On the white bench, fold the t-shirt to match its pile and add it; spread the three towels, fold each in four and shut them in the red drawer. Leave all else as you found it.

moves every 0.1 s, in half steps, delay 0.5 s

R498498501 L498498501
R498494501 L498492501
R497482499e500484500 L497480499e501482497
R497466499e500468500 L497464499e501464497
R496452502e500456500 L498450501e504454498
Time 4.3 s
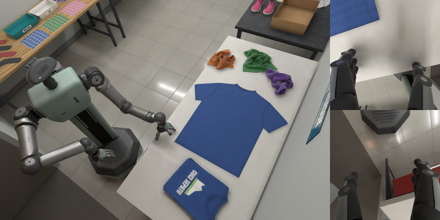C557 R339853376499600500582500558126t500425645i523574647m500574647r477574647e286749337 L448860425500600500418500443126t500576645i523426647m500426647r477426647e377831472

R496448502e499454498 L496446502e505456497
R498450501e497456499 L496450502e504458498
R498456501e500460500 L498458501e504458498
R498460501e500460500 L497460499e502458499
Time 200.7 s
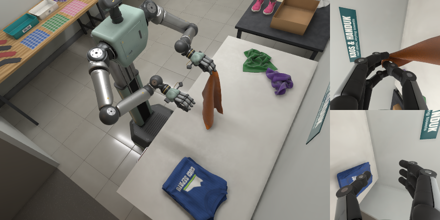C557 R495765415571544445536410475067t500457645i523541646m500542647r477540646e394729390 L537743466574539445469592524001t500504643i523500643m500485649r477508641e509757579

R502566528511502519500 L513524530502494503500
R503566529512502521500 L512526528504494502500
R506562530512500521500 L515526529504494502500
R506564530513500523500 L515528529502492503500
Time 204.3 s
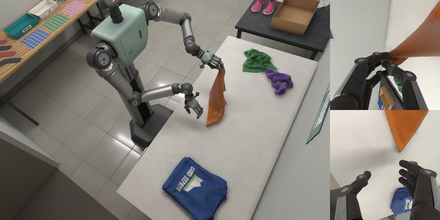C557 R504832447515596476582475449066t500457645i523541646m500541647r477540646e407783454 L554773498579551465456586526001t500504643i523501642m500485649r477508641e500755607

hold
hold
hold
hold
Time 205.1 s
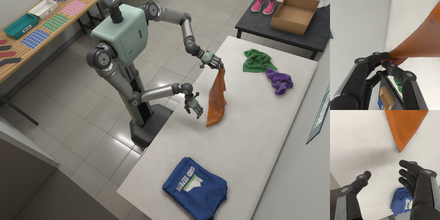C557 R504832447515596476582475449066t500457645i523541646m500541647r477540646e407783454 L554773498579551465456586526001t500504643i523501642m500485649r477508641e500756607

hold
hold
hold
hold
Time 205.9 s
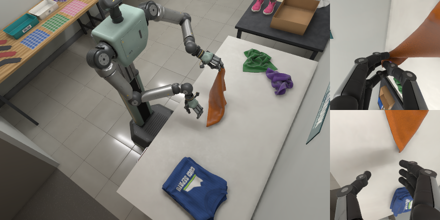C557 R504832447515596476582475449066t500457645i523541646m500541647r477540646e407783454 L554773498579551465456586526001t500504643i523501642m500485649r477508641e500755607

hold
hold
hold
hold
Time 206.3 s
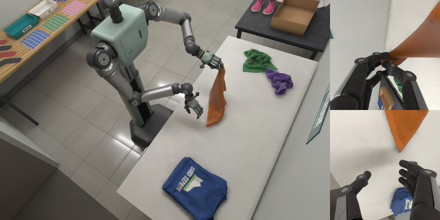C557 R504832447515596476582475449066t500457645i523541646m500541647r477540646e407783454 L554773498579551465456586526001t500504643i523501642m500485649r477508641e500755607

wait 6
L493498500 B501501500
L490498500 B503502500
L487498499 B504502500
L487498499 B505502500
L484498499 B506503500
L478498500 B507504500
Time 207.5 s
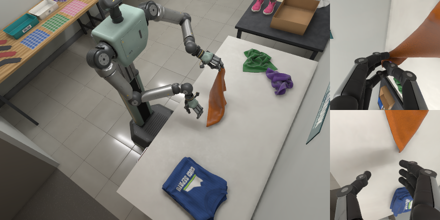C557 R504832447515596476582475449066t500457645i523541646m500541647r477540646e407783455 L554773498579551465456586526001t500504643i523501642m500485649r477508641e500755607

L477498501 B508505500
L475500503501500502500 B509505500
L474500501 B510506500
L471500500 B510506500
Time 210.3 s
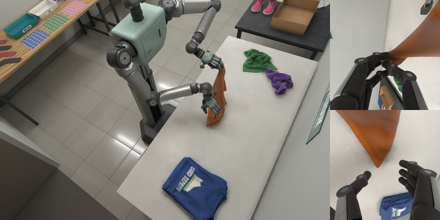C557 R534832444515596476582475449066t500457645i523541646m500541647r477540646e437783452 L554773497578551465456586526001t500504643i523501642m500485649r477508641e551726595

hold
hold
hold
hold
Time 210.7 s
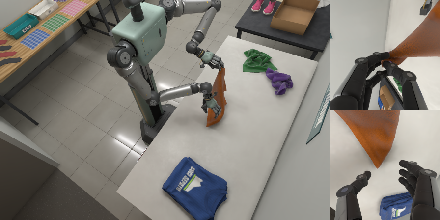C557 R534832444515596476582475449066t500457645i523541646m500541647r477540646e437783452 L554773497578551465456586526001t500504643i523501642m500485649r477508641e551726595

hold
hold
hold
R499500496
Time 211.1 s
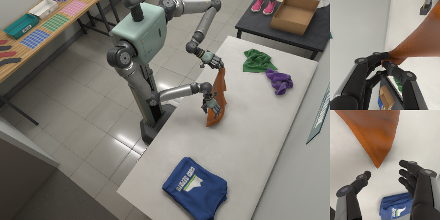C557 R534832444515596476582475449066t500457645i523541646m500541647r477540646e438783452 L554773497578551465456586526001t500504643i523501642m500485649r477508641e551726595

R502502492500502500500
R505504489501502502500
R505506487499502503500e509496499
R506508484499502503500e507496495
R506510481502504503500e509496499
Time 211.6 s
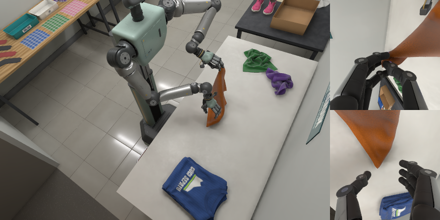C557 R534833444515596476582475449066t500457645i523541646m500541647r477540646e438783452 L554773497578551465456586526001t500504643i523501642m500485649r477508641e551726595

R506512484504504502500e513494501
R504514485504504502500e514494500
R500516486507504503500e514492500
R497518488509504503500e516492499
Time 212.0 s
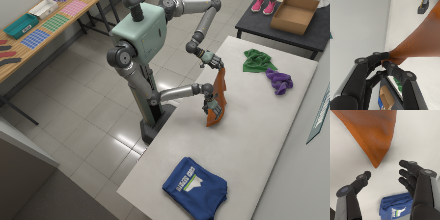C557 R536834441513596476582476448066t500457645i523541646m500541647r477540646e439782452 L554773497578551465456586526001t500504643i523501642m500485649r477508641e551726595

R493518493509502503500e516492499
R489518498511502505500e514494500
R487516502512502504500e514492500
R485516506512502504500e515492497
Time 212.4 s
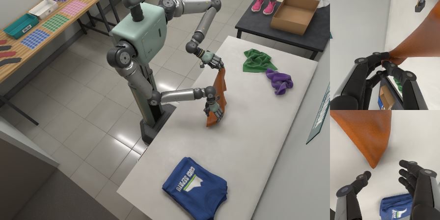C557 R538838438509597479581480444066t500457645i523541646m500541647r477540646e441781452 L554773497578551465456586526001t500504643i523501642m500485649r477508641e551726595

R483514507511502502500e514492495
R481510508511502502500e512494497
R481508508511502502500e512492499
R484506509509500503500e512494499
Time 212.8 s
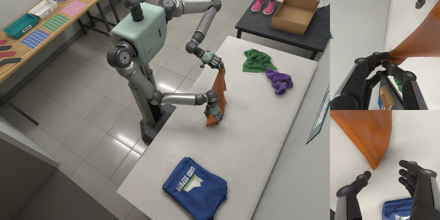C557 R536842437506599486580487441066t500457645i523541646m500541647r477540646e444779452 L554773497578551465456586526001t500504643i523501642m500485649r477508641e551726595

R486504507507500503500e511494498
R489502505506500501500e508496497
hold
hold
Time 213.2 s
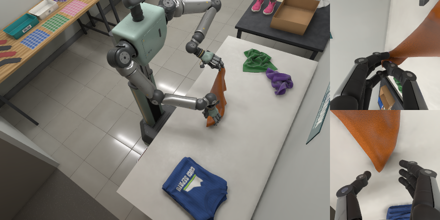C557 R533845439504600494579493439066t500457645i523541646m500541647r477540646e446779451 L554773497578551465456586526001t500504643i523501642m500485649r477508641e551726595

hold
R497506499
R497514499501500502500
R497522499
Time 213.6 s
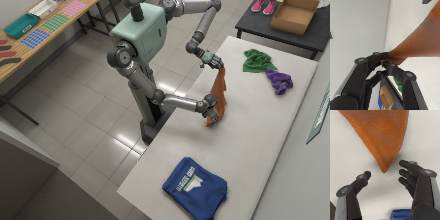C557 R531846440503600498579496439066t500457645i523541646m500541647r477540646e446778452 L554773497578551465456586526001t500504643i523501642m500485649r477508641e551726595

R497524499
R497526499501500502500
R497528499
R497528499501502502500
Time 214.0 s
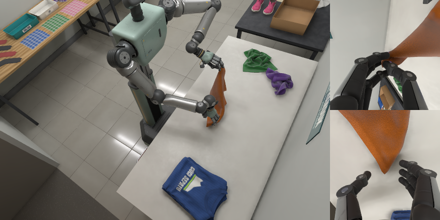C557 R531848440502600498579498439066t500457645i523541646m500541647r477540646e447778451 L554773497578551465456586526001t500504643i523501642m500485649r477508641e551726595

R497528499
R497522499
R497516499
R497508499
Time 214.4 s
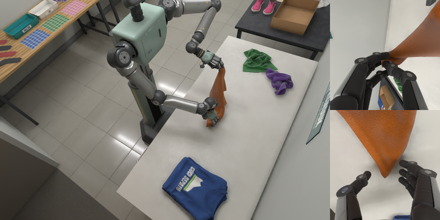C557 R531855440501600499579499439066t500457645i523541646m500541647r477540646e448777448 L554773497578551465456586526001t500504643i523501642m500485649r477508641e551726595

hold
R496498501501500502500
hold
hold
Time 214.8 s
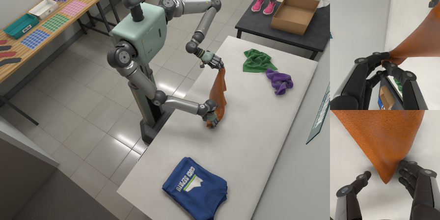C557 R531859440500600499579499438066t500457645i523541646m500541647r477540646e449776447 L554773497578551465456586526001t500504643i523501642m500485649r477508641e551726595

hold
hold
R498498501
hold
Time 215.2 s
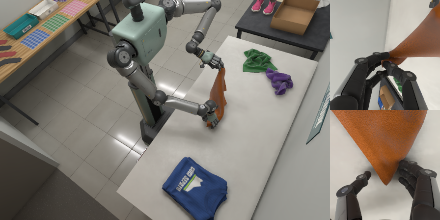C557 R531860440499600500579500438066t500457645i523541646m500541647r477540646e449775447 L554773497578551465456586526001t500504643i523501642m500485649r477508641e551726595

R498498501
hold
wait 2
R497500499
R497502499
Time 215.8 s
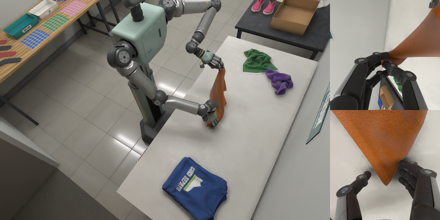C557 R531860440499600500579500438066t500457645i523541646m500541647r477540646e450775447 L554773497578551465456586526001t500504643i523501642m500485649r477508641e551726595

R497504499
R497504499
R497504499
R497504499
R497504499
R496504501
Ri500501501
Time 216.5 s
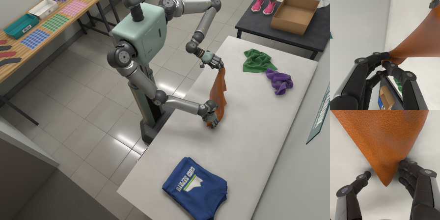C557 R531861440499600500579500438066t500457645i523541646m500541647r477540646e450775447 L554773497578551465456586526001t500504643i523501642m500485649r477508641e551726595

hold
Ri500502501
hold
Rt500502500i500499501m500498500r500498500
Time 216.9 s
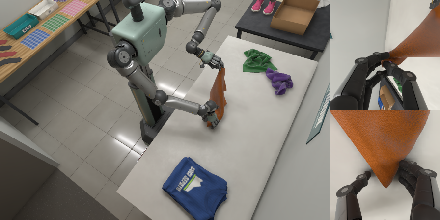C557 R531861440500600500579500438066t500457645i523540646m500541647r477540646e450775447 L554773497578551465456586526001t500504643i523501642m500485649r477508641e551726595

Rt500505500i500495500m500495500r500495500
hold
Rt500505500i500495500m500495500r500495500
Rt500505500i500495500m500495500r500495500
Rt500505500m500495500r500495500
Rt500505500i500495500m500495500r500495500
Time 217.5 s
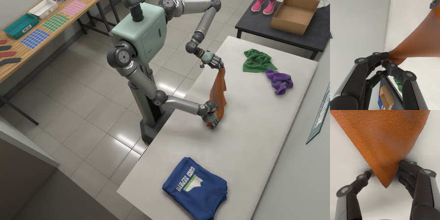C557 R531861440500600500579500438061t500460645i523539646m500539647r477538647e450775447 L554773497578551465456586526001t500504643i523501642m500485649r477508641e551726595

Rt500505500m500495500r500495500
Rt500505500i500496501m500495500r500495500
R496504501t500506500i500496501m500495500r500495500
Rt500506500i500495501m500495500r500495500
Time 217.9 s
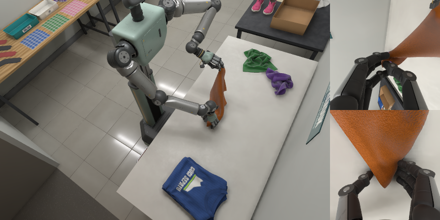C557 R531861440500600500579500438051t500465645i523536646m500533647r477533647e450775447 L554773497578551465456586526001t500504643i523501642m500485649r477508641e551726595

R494506502t500506500i500495500m500495500r500495500
Rt500506500i500495500m500495500r500495500
Rt500506500i500495500m500495500r500495500
R492504503501498502500t500506500m500495500r500495500
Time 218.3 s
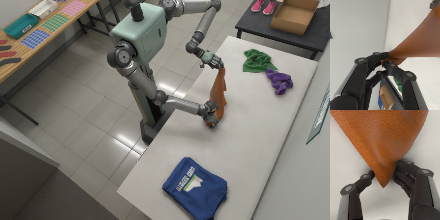C557 R531861440500600499579499438040t500470645i523533646m500528647r477527647e450775447 L554773497578551465456586526001t500504643i523501642m500485649r477508641e551726595

Rt500506500i500496501m500495500r500495500
Rt500506500i500496501m500495500r500495500
R494506502t500506500i500496501m500495500r500495500
Rt500506500i500495500m500495500r500495500
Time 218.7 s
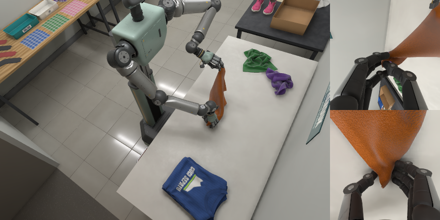C557 R532862440501600500579499438028t500476645i523530646m500522647r477521647e450775447 L554773497578551465456586526001t500504643i523501642m500485649r477508641e551726595

Rt500506500i500495500m500494500r500495500
R492504503t500506500i500495500m500494500r500495500
Rt500506499i500495500m500494499r500495500
R494506502t500506499i500496500m500493499r500495500
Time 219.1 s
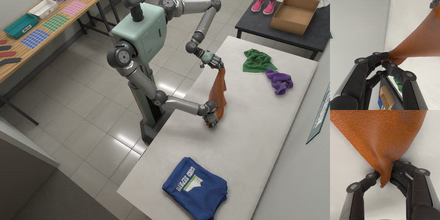C557 R532862440501600500579499439017t500482645i523527647m500517647r477516647e450775447 L554773497578551465456586526001t500504643i523501642m500485649r477508641e551726595

Rt500507499i500496500m500493499r500495500
R494504502t500502499i500496500m500497499r500495500
Ri500496501r500495500
Ri500496501r500495500
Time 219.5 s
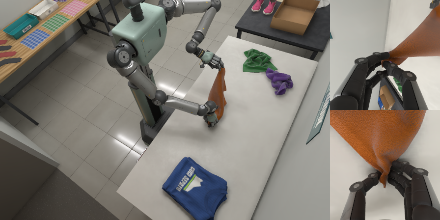C557 R531861440501600500579500439010t500486646i523523646m500514648r477510647e450775447 L554773497578551465456586526001t500504643i523501642m500485649r477508641e551726595

Ri500496500r500494500
Ri500495500
Ri500495500
hold
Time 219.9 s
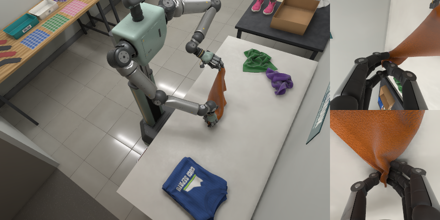C557 R531861440500600500579500439009t500487646i523519646m500514648r477505647e450775447 L554773497578551465456586526001t500504643i523501642m500485649r477508641e551726595

Ri500496500
Ri500496501m500497499
Ri500496500
R493506500i500496500
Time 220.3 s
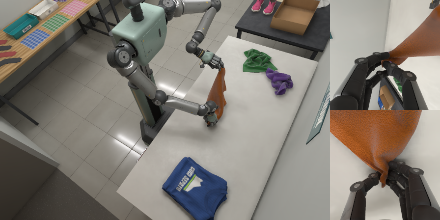C557 R531861440500600500579500439010t500486646i523515646m500514648r477500647e450775447 L554773497578551465456586526001t500504643i523501642m500485649r477508641e551726595

Ri500496500
Rt500501500i500496501
R494504502
Ri500496501
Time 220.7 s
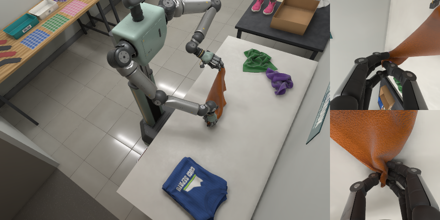C557 R531861440500600500579500439009t500487645i523511646m500513647r477500647e450775447 L554773497578551465456586526001t500504643i523501642m500485649r477508641e551726595

Ri500495500
Rt500502499i500499500
R492506503t500511495i500496498m500494497r500496497
Rt500520491i500493496m500489496r500491495
Rt500525486i500489494m500486494r500488493
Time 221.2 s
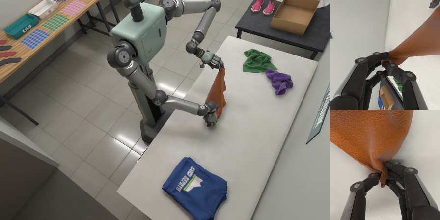C557 R532861440501600500579500439009t500486646i523506647m500513647r477500647e450775447 L554773497578551465456586526001t500504643i523501642m500485649r477508641e551726595

Rt500522488i500491496
Rr500495498
Rt500516491r500499500
hold
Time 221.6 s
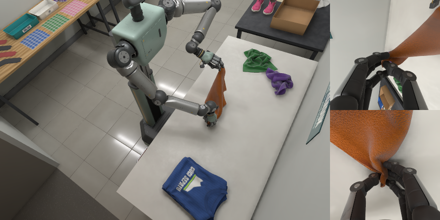C557 R531862440500600500579500439005t500490644i523504645m500512647r477496645e450775447 L554773497578551465456586526001t500504643i523501642m500485649r477508641e551726595

hold
R496504501
hold
hold
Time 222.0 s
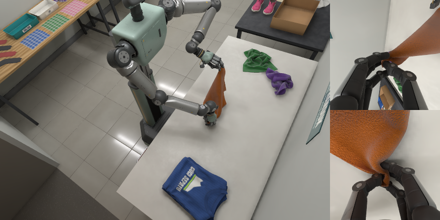C557 R531862440500600500579500439001t500495642i523499643m500514647r477488641e450775447 L554773497578551465456586526001t500504643i523501642m500485649r477508641e551726595

hold
hold
hold
hold
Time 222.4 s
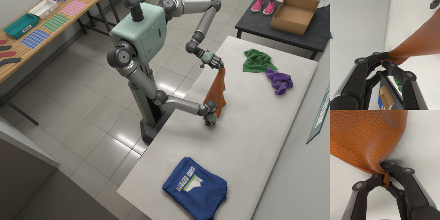C557 R531862440500600500579500439001t500495642i523499643m500514647r477488641e450775447 L554773497578551465456586526001t500504643i523501642m500485649r477508641e551726595

hold
hold
hold
hold
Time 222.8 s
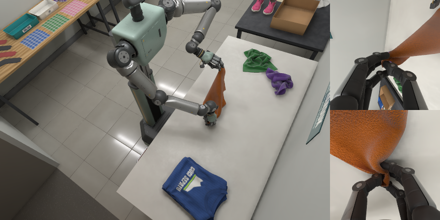C557 R531862440500600500579500439001t500495642i523499643m500513647r477488641e450775447 L554773497578551465456586526001t500504643i523501642m500485649r477508641e551726595

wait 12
R494488499499500498500
R491476497497500495500
R491464497494500492500m500484494
R489454498494500492500
R488450496494500492500
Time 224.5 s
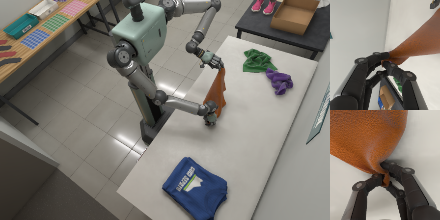C557 R531862440500600500579500439001t500495642i523499643m500513647r477488641e450775447 L554773497578551465456586526001t500504643i523501642m500485649r477508641e551726595

R489452495493500493500
R492458496493500493500
R493466497495500493500
R493480497
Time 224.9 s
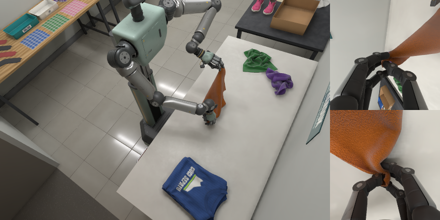C557 R530853440506600496579493439000t500496642i523498643m500514647r477488641e443779448 L554773497578551465456586526001t500504643i523501642m500485649r477508641e551726595

hold
hold
hold
hold
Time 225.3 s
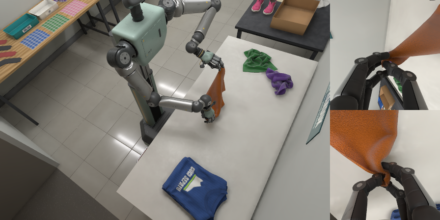C557 R529846439511599492578487439000t500496642i523498643m500514647r477488641e438782450 L554773497578551465456586526001t500504643i523501642m500485649r477508641e551726595

hold
hold
hold
hold
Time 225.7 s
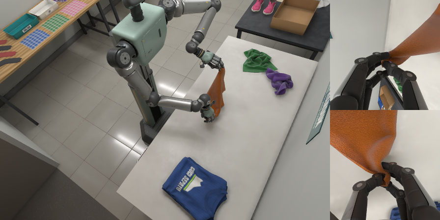C557 R528845439511599492578486439000t500496642i523498643m500514647r477488641e438782450 L554773497578551465456586526001t500504643i523501642m500485649r477508641e551726595

hold
hold
hold
hold
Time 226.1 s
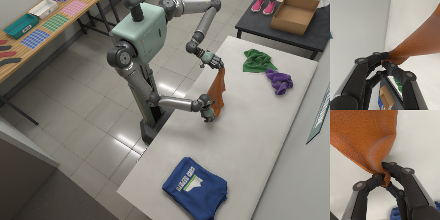C557 R528845439511599492578486439000t500496642i523498643m500514647r477488641e438782450 L554773497578551465456586526001t500504643i523501642m500485649r477508641e551726595

hold
hold
hold
hold
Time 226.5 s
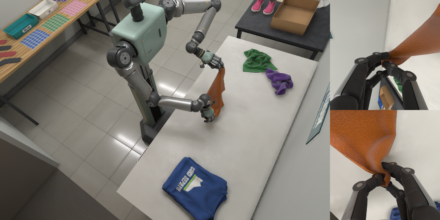C557 R528845439511599492578486439000t500496642i523498643m500514647r477488641e438782450 L554773497578551465456586526001t500504643i523501642m500485649r477508641e551726595

hold
hold
hold
hold
hold
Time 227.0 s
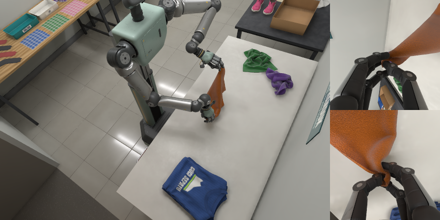C557 R528845439511599492578486439000t500496642i523498643m500514647r477488641e438782450 L554773497578551465456586526001t500504643i523501642m500485649r477508641e551726595

R493488497498500497500 L497500502500498500500
R488476493497500495500 L496504505501496502500
R482470491495498493500t500515491 L496506505504494502500
R479464490494498492500 L496506505504492502500
R477460487492498491500 L497508507504492502500
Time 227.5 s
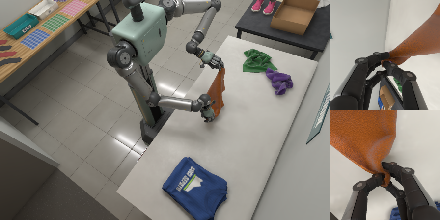C557 R528845439511599492578486439000t500496642i523498643m500514647r477488641e438782450 L554773497578551465456586526001t500504643i523501642m500485649r477508641e551726595

R475456485490496490500 L498508508504490502500
R472452483490496490500 L498510508504490502500
R472450483491498487500 L497510509504488502500
R468446481491496487500 L498512511504488502500
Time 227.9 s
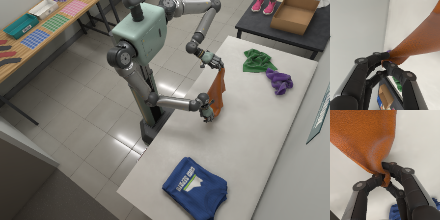C557 R526839437516598488578480441000t500497642i523498643m500514647r477488641e433784452 L554774498579553469453584526001t500504643i523501642m500485649r477508641e550729594

R464442479488496486500 L497512514505488504500
R462442480488496486500 L499512513505486504500
R461442478488496486500e470506516 L497514514505488504500
R459442475488500486500e475506520 L497514514503492505500
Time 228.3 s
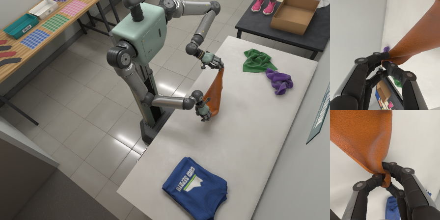C557 R521830434523596483578471444000t500497642i523498643m500514647r477488641e425787454 L554777500580555476450583525001t500504643i523501642m500485649r477508641e550732593

R460444477488504489500e475506517 L500512514
R460446477489506491500i500495498 L501512516501500504500
R458444478489506491500 L500512517500500507500
R459448479489506491500 L500512517
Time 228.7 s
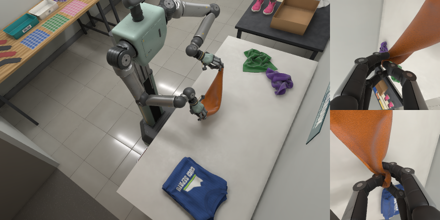C557 R514818430534591476576459449000t500497641i523498643m500514647r477488641e416789458 L555780503580559485445580523001t500504643i523501642m500485649r477508641e549736591

R460450477489506491500m500483494 L499510516501500504500
R463456477490506490500 L499510513501500504500
R464460479492504491500 L499510513501500504500
R466464482491504494500e485500510 L498508511
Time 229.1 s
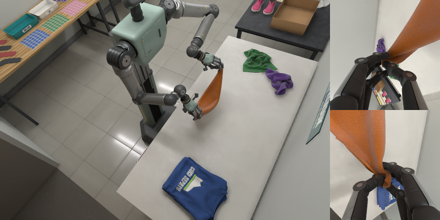C557 R506806425541585468570448451000t500497641i523498643m500514647r477488641e411790464 L555783507578562488442578523001t500504643i523501642m500485649r477508641e547737595

R470468484493504493500e487500506 L498506511499500503500
R475472485494502495500 L500504510501500504500
R479480490495502496500 L498504508
R485488493
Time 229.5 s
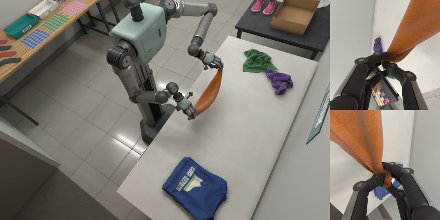C557 R498795420546579460564439453000t500497641i523498643m500514647r477488641e405791466 L555786510575565488439576523001t500504643i523501642m500485649r477508641e545737599

hold
R497498499
hold
hold
